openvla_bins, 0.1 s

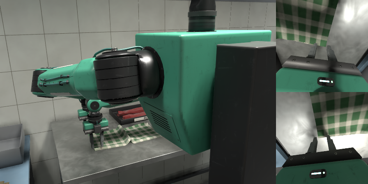R -194 250 1108, 3 96 26, 92 -13 38, 34. L -259 207 1272, 3 96 27, -92 14 -37, 36. Base. Camera 567, -3 -96 -27

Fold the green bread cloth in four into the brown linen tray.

128 131 128 128 128 128 79 127 130 128 128 128 128 83 128 128 128
